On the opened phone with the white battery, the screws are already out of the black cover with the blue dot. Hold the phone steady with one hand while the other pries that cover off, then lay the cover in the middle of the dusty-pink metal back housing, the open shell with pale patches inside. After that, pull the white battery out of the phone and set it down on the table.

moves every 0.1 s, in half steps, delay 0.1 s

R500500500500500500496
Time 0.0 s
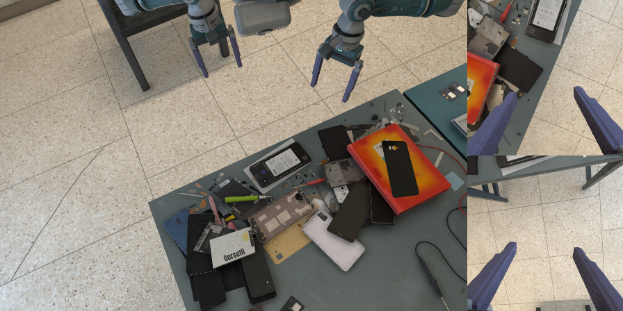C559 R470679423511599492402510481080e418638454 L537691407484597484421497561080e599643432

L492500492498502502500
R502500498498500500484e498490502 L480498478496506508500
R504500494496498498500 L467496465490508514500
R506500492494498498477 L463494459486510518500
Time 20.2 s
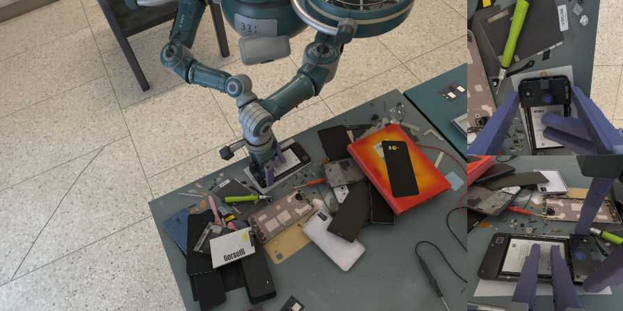C559 R503721373540553426412500452014e434691451 L491720368499600500452500588073e529663408

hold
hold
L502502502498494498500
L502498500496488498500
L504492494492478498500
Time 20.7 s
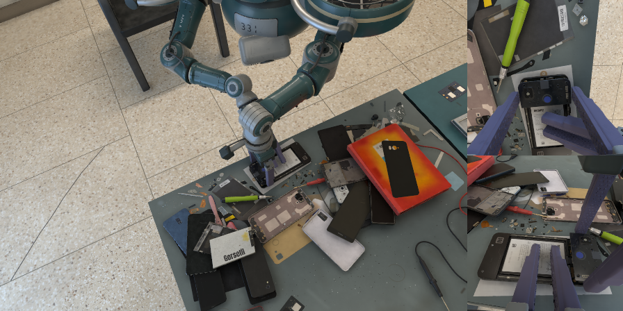C559 R503721373540553426412500452014e434691451 L491719368500600500451500587074e529663408

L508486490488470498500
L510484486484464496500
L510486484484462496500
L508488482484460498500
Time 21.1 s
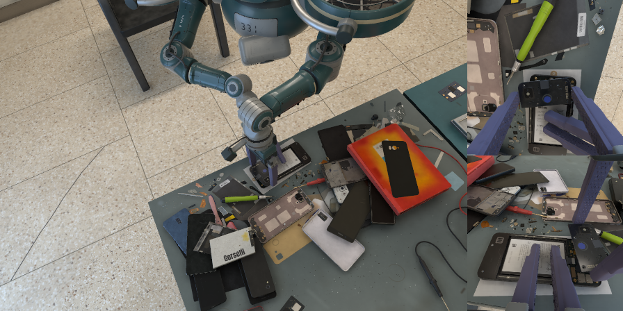C559 R503721373540553426412500452014e434691451 L492717365502600492436507577074e531661408

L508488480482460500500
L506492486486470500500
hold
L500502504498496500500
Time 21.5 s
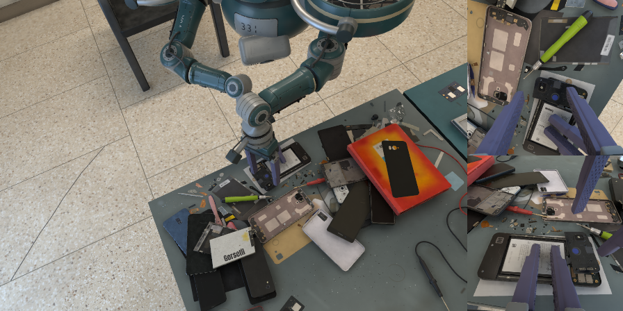C559 R503721373540553426412500452014e434691451 L493714360506598482420515558060e532660408

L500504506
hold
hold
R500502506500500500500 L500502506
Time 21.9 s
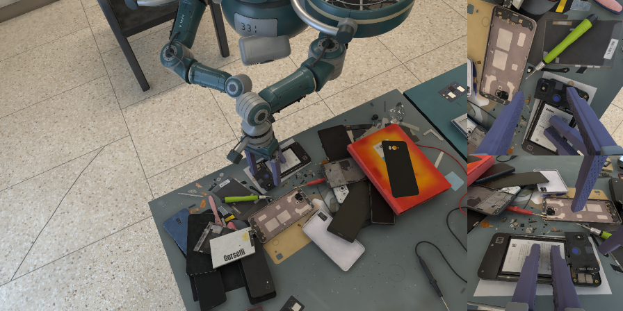C559 R503721373540553426412500452014e434691451 L493714360506598481419516556060e532660408

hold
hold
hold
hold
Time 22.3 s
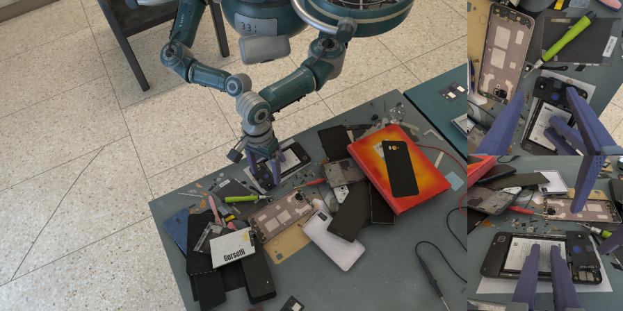C559 R503721374541553425412500452014e434691451 L493714361506598481419516556060e532660408

L498502502502504500503
L498506504504508502508
L496510506510516502500
L496512506514522502514
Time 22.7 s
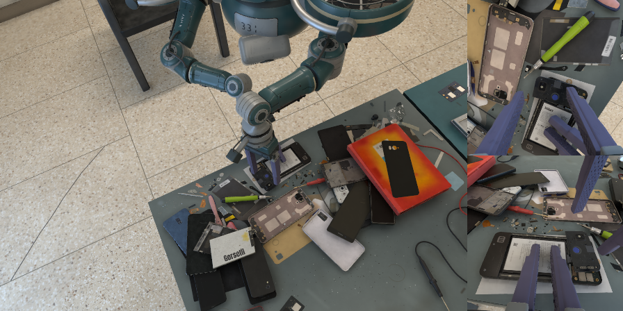C559 R503721374540553425412500452014e434691451 L493714361505598482420515558060e532660408

L494514510518528502500
L496514510518532504507
L496514508518530504500
L498512506514524502500e429502533
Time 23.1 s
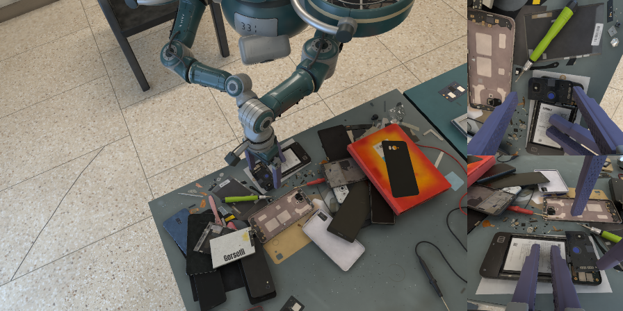C559 R503721374540553426412500452014e434691451 L492716363502600492431507572080e528661409

L498514508508514500500e450504523
L500518504e500510500
L502518502e524510488
L502512500
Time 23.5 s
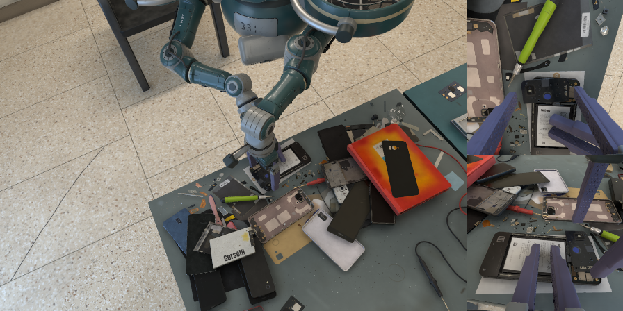C559 R503721374540553426412500452014e434691451 L492720364500600498440501580080e521663412

L500506500
hold
hold
hold
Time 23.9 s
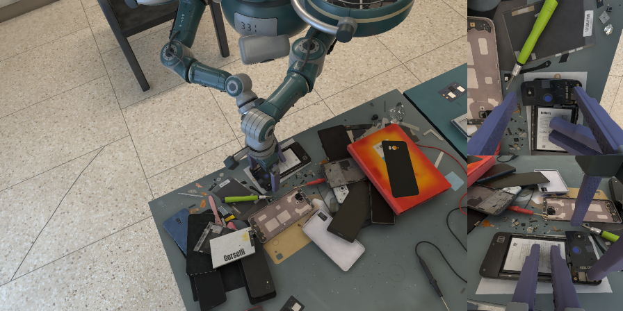C559 R503721374540553425412500452014e434691451 L492721364501600498439502579080e522663412

hold
L498506502502504502500e488502506
L500510504504506502500e474504515
L500514504e484506508
L500512502e506508498
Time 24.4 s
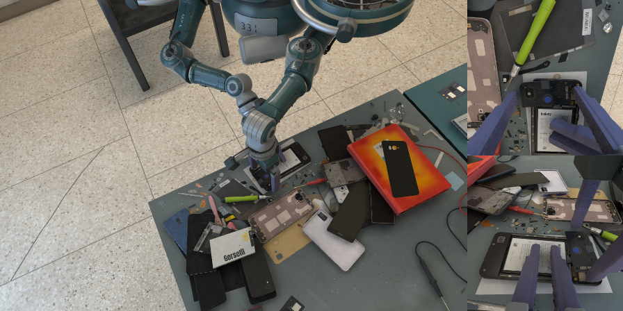C559 R503721373540553425412500452014e434691451 L492722364500600500441500581080e520663413

L500508500e514506492
hold
hold
hold
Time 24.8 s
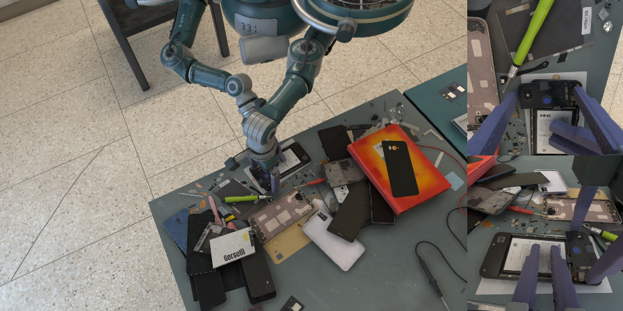C559 R503721373540553425412500452014e434691451 L492723364499600500442499581080e521664412

L500504500500500500480
hold
hold
hold
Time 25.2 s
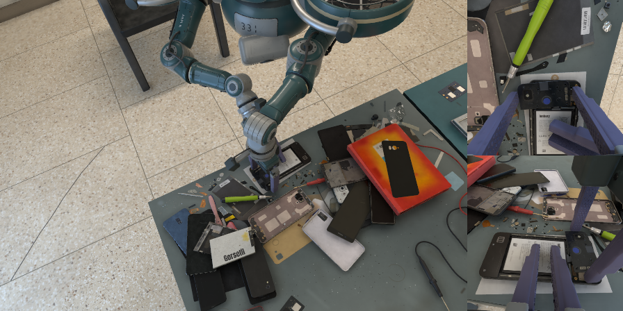C559 R503721373540553425412500452014e434691451 L492723364499600501442499581073e521664412

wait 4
L502500500
L502496500
L502490500
L502482498498498498500
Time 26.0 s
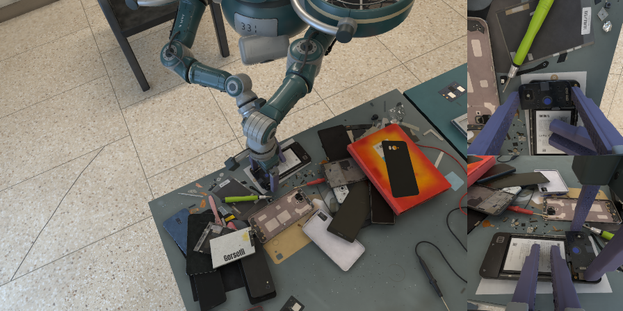C559 R503721373540553425412500452014e434691451 L492722364499600500442499581073e521664412

L502478494494488498500e512488496
L504476488490478498500
L506478486486468498500
L508480482482464498500
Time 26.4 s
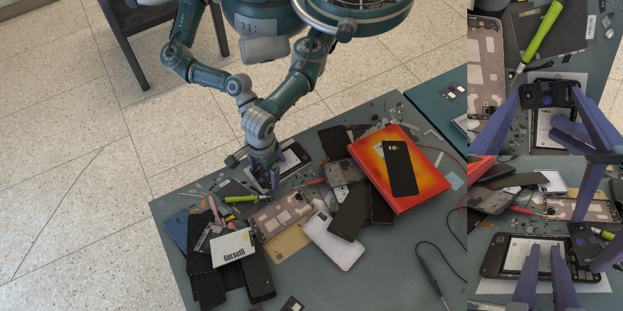C559 R503721374540553425412500452014e434691451 L493718363501600496434504575073e523662411

L508482482482462498500
L506484480482462498500
L506486478482462500500
L506488478480464500500
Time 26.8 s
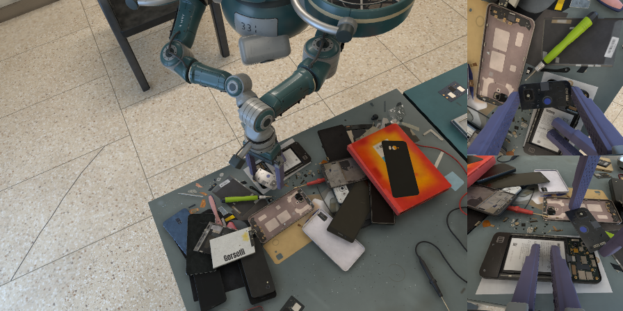C559 R503721373540553425412500452014e434691451 L494715359504599484418512556073e529660409

L508490476480464502500
L507492474480464502500
L505494472478464504500
L503496472478464506500
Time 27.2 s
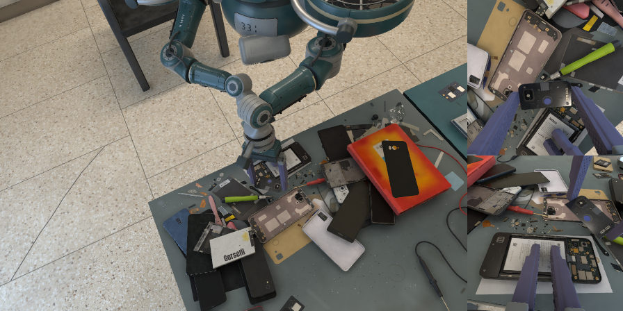C559 R503721373540553425412500452014e434691451 L495713354508596473407517532073e531659408

L505500472478464506500
L505502470478464508500
L505504468478464508500
L503506468478466510500
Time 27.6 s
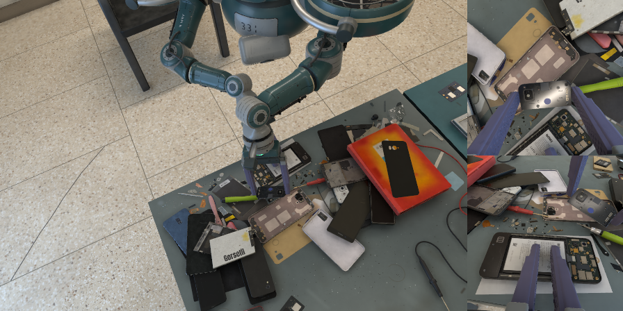C559 R503721373540553425412500452014e434691451 L496713348512592462401515507073e531660408

L503508466478466510500
L503510466476468510500
L503512466476470510500
L503512468478474510500
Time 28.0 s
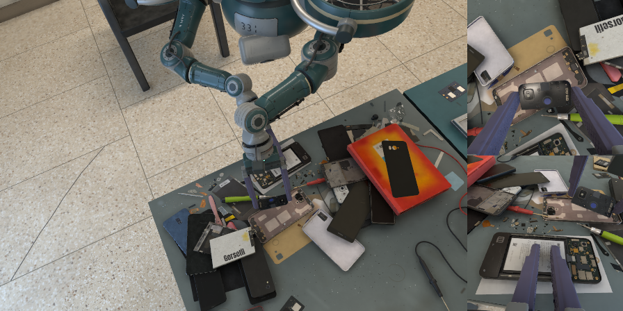C559 R503721373540553425412500452014e434691451 L497714342515586452402507483073e529662409

L502510476484480508500
L502506484490486506500
hold
hold
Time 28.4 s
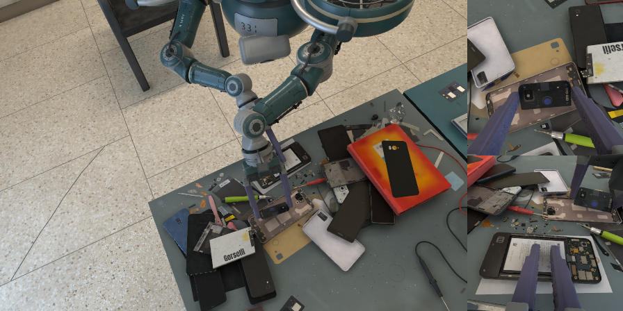C559 R503721374540553425412500452014e434691451 L497716337517582446405500470073e526664409

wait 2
L500500500
L500504500
L502508500
L504514500
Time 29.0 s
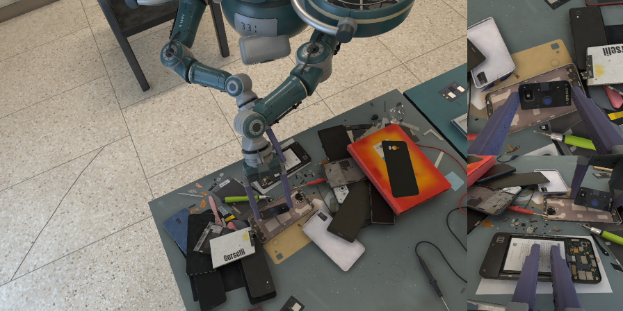C559 R503721373540553425412500452014e434691451 L497716337517582445405500470073e526665410

L506518500
L506520502
L504516502
L502510502500500500508
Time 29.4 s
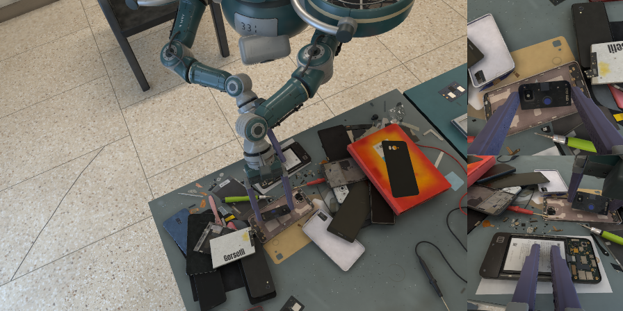C559 R503721373540553425412500452014e434691451 L498719337517582445405500470073e527666409

hold
L500502500
hold
hold
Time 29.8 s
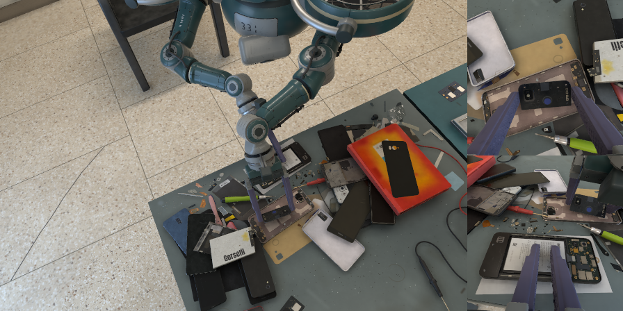C559 R503721373540553425412500452014e434691451 L499720337517582445405500470073e528667409

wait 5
L500500498
L500498496
hold
L500500500
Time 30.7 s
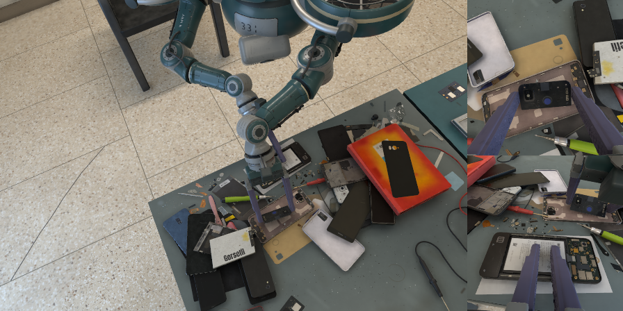C559 R503721373540553425412500452014e434691451 L499720337517582445405500470073e527667409

hold
hold
hold
L500504500
L500506500
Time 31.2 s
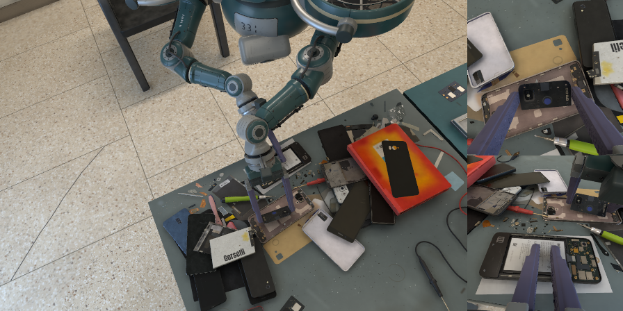C559 R503721373540553425412500452014e434691451 L498720337517582445405500470073e527667409

L500508500
L500508502
L500508502
L500508502
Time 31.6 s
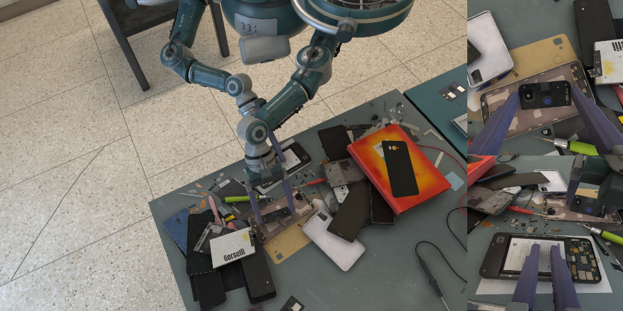C559 R503721373540553425412500452014e434691451 L499721337517582445405500470074e526667410

L500508502
hold
hold
hold
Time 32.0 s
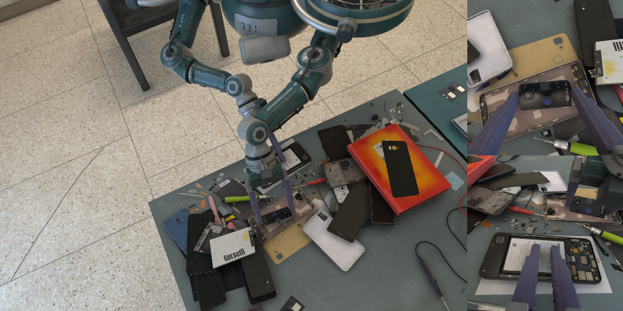C559 R503721373540553425412500452014e434691451 L499722336517582445405500470074e526668410

L498506504
L498508506
L496510506
L496510506
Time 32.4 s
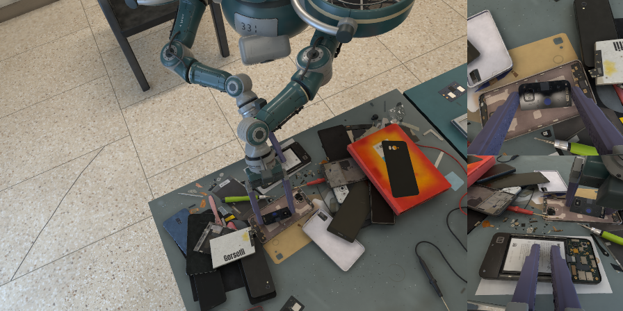C559 R503721373540553425412500452014e434691451 L499722336517582445405500470074e526668410

hold
L498506506
R500500502 L500502502
hold
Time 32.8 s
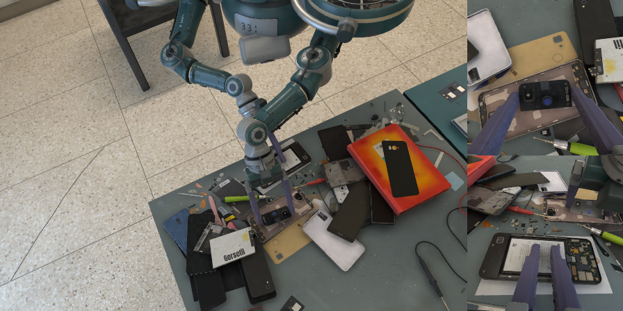C559 R503721373540553425412500452014e434691451 L498722337518582445405500470074e526668410

hold
hold
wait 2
L500500502500500500510
hold
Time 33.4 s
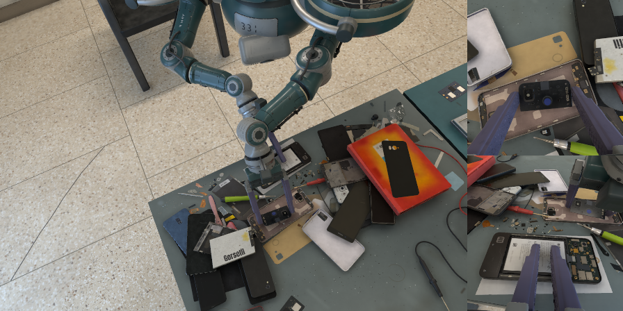C559 R503721373540553426412500452014e434691451 L498722337517582445405500470073e526668410

hold
hold
hold
hold
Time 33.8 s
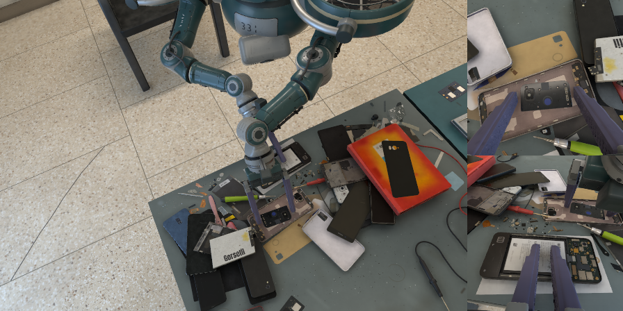C559 R503721374540553426412500452014e434691451 L498722337517582445405500470080e526668410

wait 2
R500496500 L500494502
R498490504498500498515 L500484504
R486482522492500496500 L498470510500502500500
R477480538486500492537 L498462516502504500486
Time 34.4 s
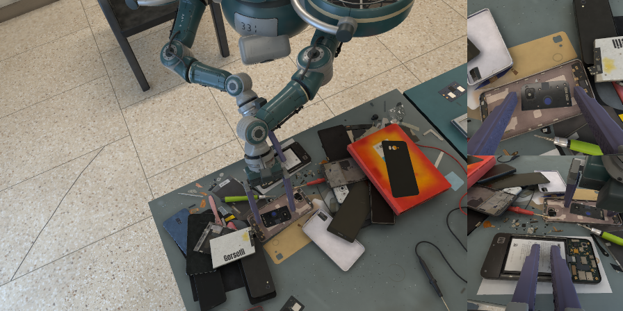C559 R503720374540553425412500452014e434690451 L498721337517582445405500470080e527667409

R473484543486500492500 L498468520504510500500
R485488536486498490500e473540545 L500480520506518500500
R493492530488496490500e505580562 L502486520508524500500
R489494528488498492500e536608583 L504488520510526500500
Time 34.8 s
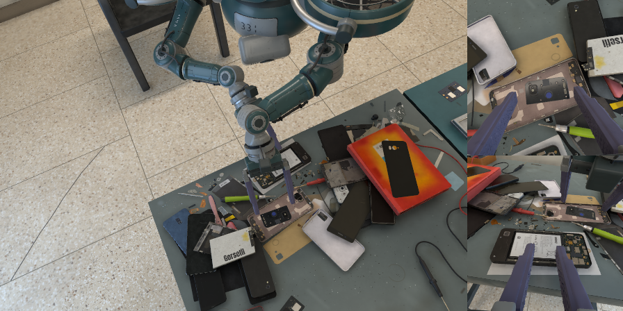C559 R499716381543544421412500452034e427695458 L498715341514583446403500476080e533663407

R481498526488500494522e552608593 L502490522510526498500
R478502520484500490500e536574583 L503490530510536498500
R484506512480496484516e513546572 L503488544512550500500
R490508506476494478500e501528558 L507486554512564502500
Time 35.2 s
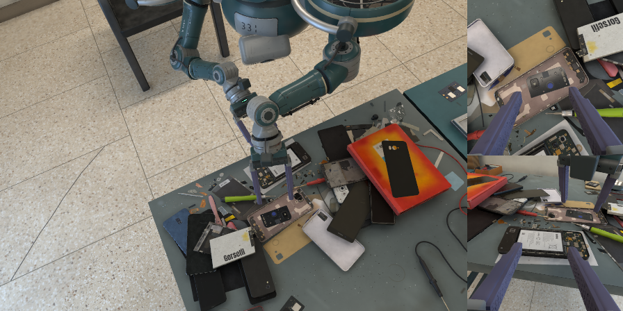C559 R496716386547535419413501450065e433714473 L498713345505586449400502495066e542661406

R496510502476494478506e501520546 L507490558510570504500
R498508500480494482500e503514532 L507496560506570504500
R498504500486496488500 L505500560502570506500
R496502500 L505504562498570506500
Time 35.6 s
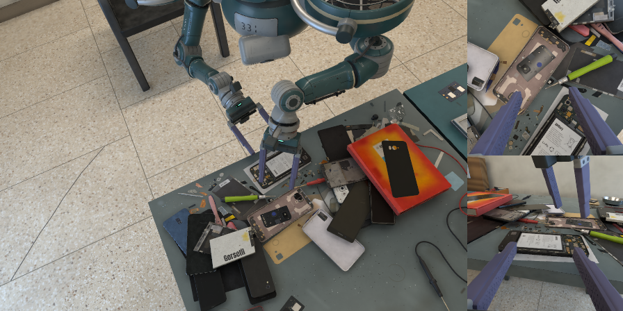C559 R495717387553516417416504447079e433718483 L500711356483588457407500537066e560660406

L505508562494570508500
L505516562490568510500
L505520558488566512500
L503528546490550510500
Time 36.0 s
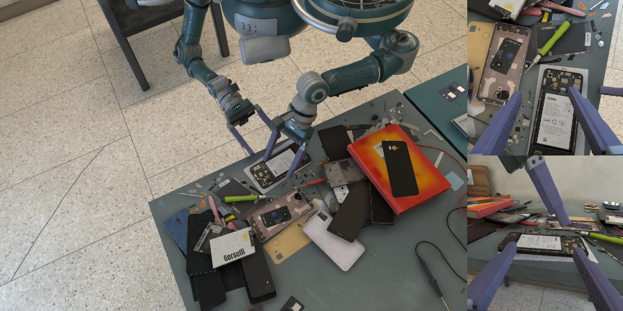C559 R495718387554512417416504446079e433718484 L501712367461586466433499574066e575663411

L503534528494528506500
L500534512498510502500
L500526502
L500514500
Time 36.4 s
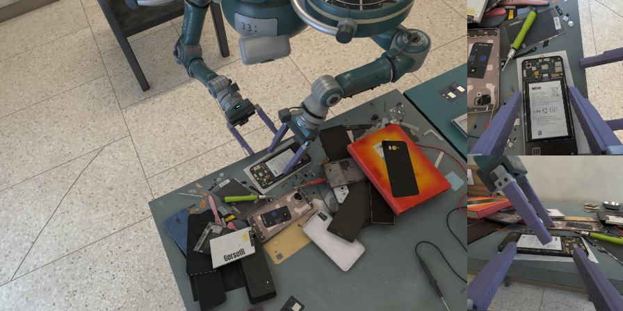C559 R495718387554513417416504446079e433718484 L501718374450582472452500588066e581667415

hold
hold
hold
L500504498500496500500
L498508498500494500500
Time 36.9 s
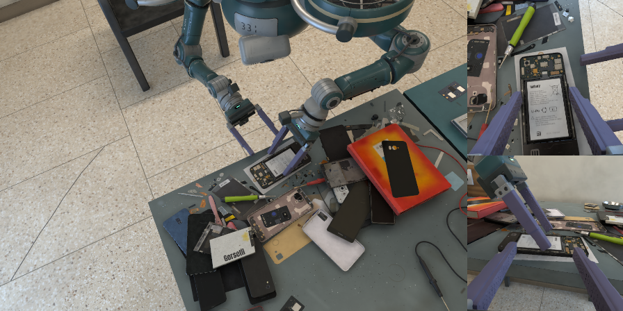C559 R495718387554513417416504446079e433718484 L501720374450582473452500588066e581668415

L500512500
L502512502
L504512502
L504514502
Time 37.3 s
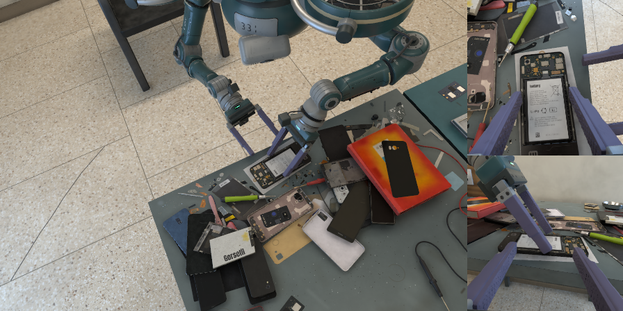C559 R495718387554513417416504446079e433718484 L501721373450582471450500587066e581669415

L504516502
hold
hold
L504522504
L504528504
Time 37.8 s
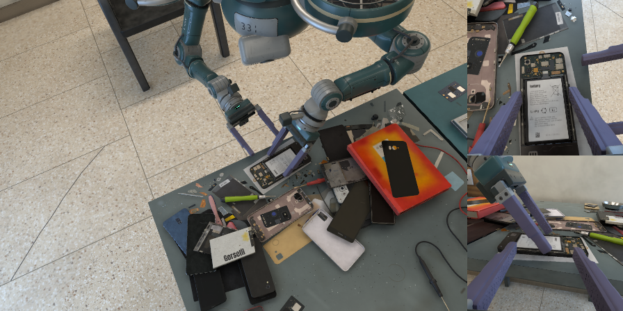C559 R495718387554512417416504446079e433718484 L501721373449581471450500587066e582669415

L504530504
R500500502
hold
hold
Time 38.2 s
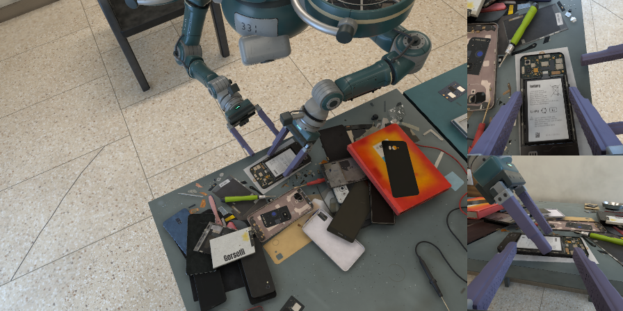C559 R495717386554512417416504446079e433718484 L501721373448580470450500587066e582669415

L504530506
L504528508
hold
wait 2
R508504490498498500500
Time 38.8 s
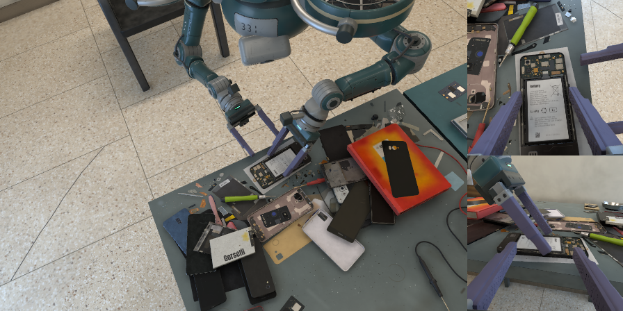C559 R495717386554512417416504446079e433718484 L501721373448580470450500587066e582669415

R517506474498496500500e515496470
R525506461e527496461
R525506461e533496463
R519506472e527496471
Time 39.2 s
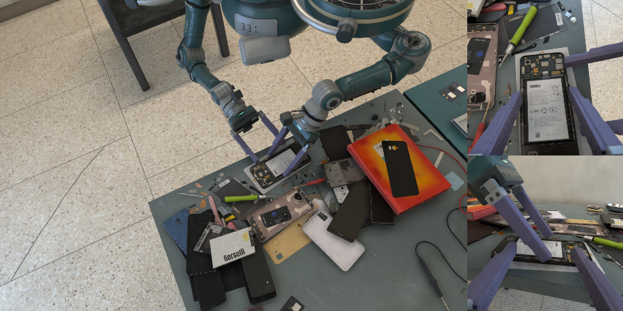C559 R498718380556511418417504444079e436717479 L501721373448580470450500587066e582669415

R514506482e518496480
R506506494e508498490
Re504500496
hold
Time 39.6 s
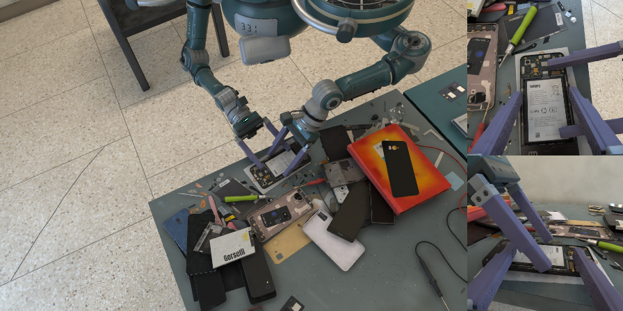C559 R501719376556511418417504444079e440717475 L501721373448580470450500587066e582669415

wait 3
R500502506
R498502508
hold
hold
